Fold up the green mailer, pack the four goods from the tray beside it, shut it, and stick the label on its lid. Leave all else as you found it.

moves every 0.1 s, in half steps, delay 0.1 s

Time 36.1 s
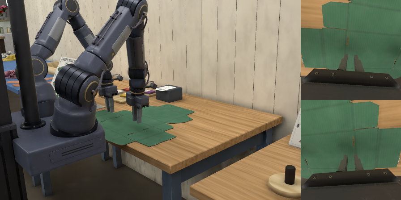C515 R485617598494599508564510423019e488494547 L450617640507599492564490424020e410490631

hold
R501498498
hold
hold
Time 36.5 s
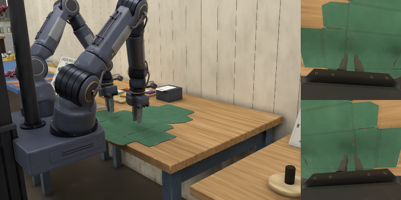C515 R485617597494599508564510423019e488494547 L450617640507599492564490424020e410490631

R498534499 L499532497
R496566499 L496564499
R498564499 L496564499
R498534499500498500500 L498536499500500500500
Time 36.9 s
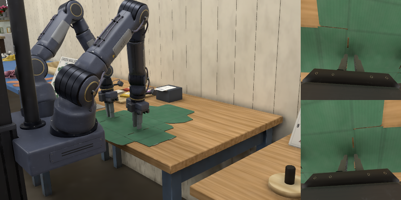C515 R485627598493599508564510423019e490500553 L450627640507599492564490424020e415496635

R499514497 L497514497
R501510496 L501510496
R516510495 L516510495
R535510490 L535510490
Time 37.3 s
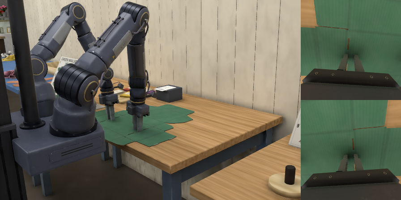C515 R485627598493599508564510424018e490501554 L450627640506600492564490424020e417497634

R550510488 L550510488
R554512488 L555512486
R554512490 L554512488
R494500500500500500500 L497500501500500500500
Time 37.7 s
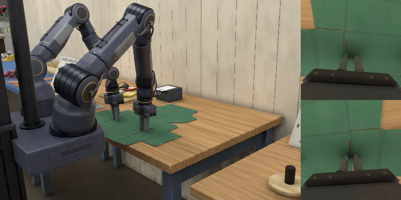C515 R494627596493599508564511424018e496503549 L457627638505600493564491424020e421498632

hold
hold
hold
hold
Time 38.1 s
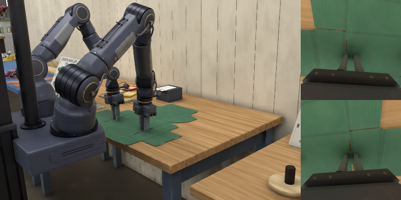C515 R492627596493600507564510424020e494502551 L457627639505600493564492424020e421498632

R497500497 L501498496
R510500495 L514500494
R526500491 L530500491
R537502490 L541500490
R539504489 L538498491
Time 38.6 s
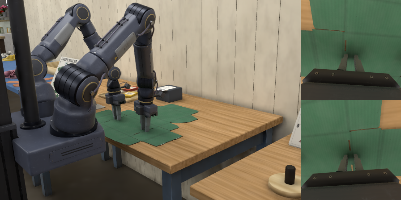C515 R496627596493599507564510424019e497503548 L461627638505600493564492424020e424499631

R539504489500502500500 L538498491
R541504490 L538498491
R539504489 L538498491500502500500
R542504488 L537500490
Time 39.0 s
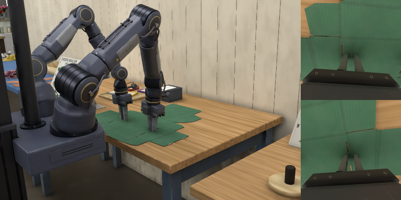C515 R503627594492599507563510423019e501505545 L469627636505600493564492424020e428501629

R539504489 L539500489
R539504489 L537502490
R539504489 L538502491
R538504491 L538502491
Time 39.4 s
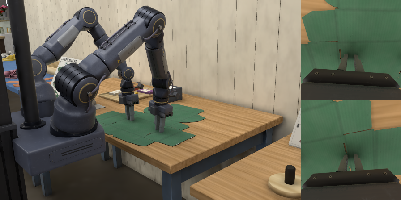C515 R511627592493599507563510423019e505506542 L477627635504600493564492423020e433504627

R538504491 L538500491
R537504490 L534500492
R523504493 L523500495
hold
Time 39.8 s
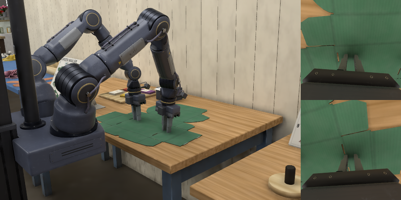C515 R519627591493599507563510423019e507508539 L485627633505600493564492423020e436506625

hold
R499502497
R499502497500502500500
L498502499
R501504498 L500504500500502500500
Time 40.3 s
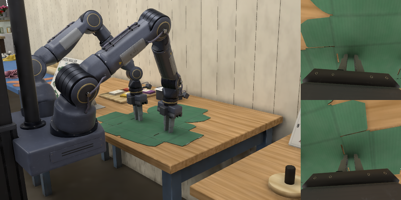C515 R520627591493599507563510423019e507508539 L485627633505600493563492423020e436506625

R504504495500502500500 L508504500500504500500
R508504494500506500500 L516504501500506500500
R511504493500508500500 L524504503501508498500
R513504493500508500500 L527504502501508498500
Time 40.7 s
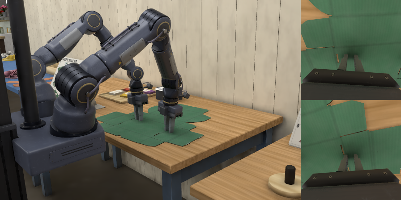C515 R521627590493599507561510421019e508508539 L487627634504600493561492421020e438508625

R513504493500506500500 L527504502499508497500
R510504495502506501500 L525504501499508497500
R510504495502508501500 L524504503500508500500
R511504493500508500500 L525504501500508500500
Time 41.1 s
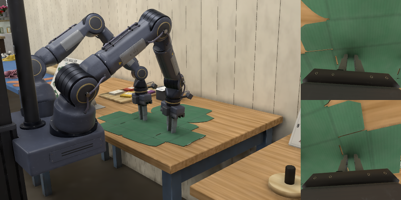C515 R523627589493599508557510418019e509509538 L492627634504600493557492418020e440511625

R513504493500508500500 L525504501499508497500
R511504493500508500500 L525504501499508497500
R510504495500506500500 L523504501500508500500
R510504495500506500500 L523504501501508498500
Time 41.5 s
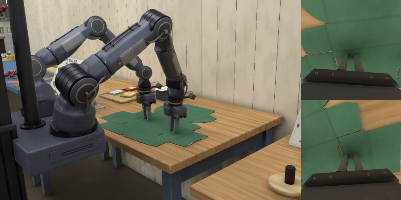C515 R526627588494599508552510415019e509509537 L497627635503600492552492415020e442514625

R506504495 L515504500
hold
hold
hold
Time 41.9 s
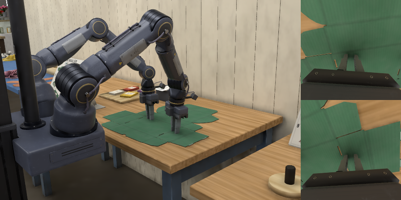C515 R527627588494599508550510414019e509509537 L500627635503600493550492414020e442515625

R493478489501500498521 L474474496498498499520
R486454477501496498500 L446448491498494499500
R475452461501492498500 L416450488501490498500
R466468447500488500500 L395472486501488498500
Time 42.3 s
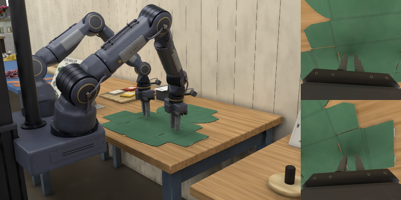C515 R524621583495599508552510415038e507502532 L490620634504600493553492416028e435504625

R464482441498486499500 L391486487500488500500
R465486439498486499500 L393488487499488502500
R463488438499488497500 L391488487500488500500
R463488438499488497500 L391490487500488500500
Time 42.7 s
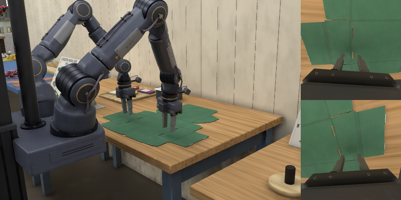C515 R517618570495600507560509421040e503494524 L467617631505600493561491421040e422492625

R461488437498486499500 L389490486500486500500
R464490441500486500500 L397490487502488501500
R476494463 L435492492
L477496495499498502500
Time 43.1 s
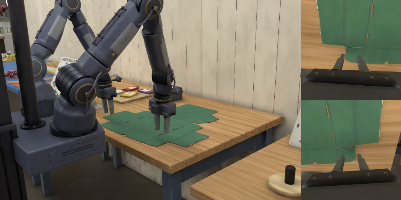C515 R510615559495600507567508426040e500489518 L447615628506600495567492426040e412485623

hold
R500500500
L500500500
hold
R496498499
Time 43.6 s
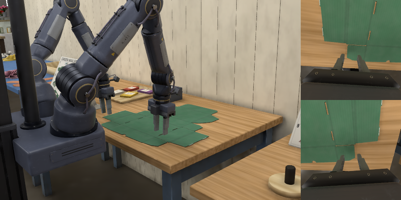C515 R510616559495600507567508426040e500489518 L447615628505600494567492426040e412485623

R496498501
hold
hold
hold
R498538499498500499500 L501538498500498500500
